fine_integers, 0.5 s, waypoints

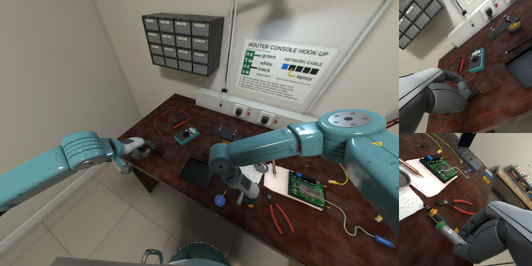R 337 -144 818, 0 0 -100, -43 -90 0, 11, tips 16 34 124, 21 60 127, 4 60 126. L 417 240 903, 0 0 -100, -99 17 0, 0, tips 33 -78 95, 29 -110 121, 5 -40 64. Base. Head 3 47. Camera 155 5 1343, 68 4 -73, 6 -100 0
33748,-14406,81771,30601,-6977,-69,1095,1597,3426,12431,2101,6034,12667,431,6007,12578,41734,23991,90306,20202,-24022,-16,0,3252,-7794,9456,2913,-10997,12106,536,-4028,6380,0,0,0,602,8147

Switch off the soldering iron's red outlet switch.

33748,-14407,81778,30601,-6977,-68,0,1732,5018,11893,2048,5100,12387,449,5530,12387,41734,23990,90307,20201,-24022,-16,0,3331,-7811,9431,2909,-11034,12091,536,-4030,6370,1,-29,-2,577,8148
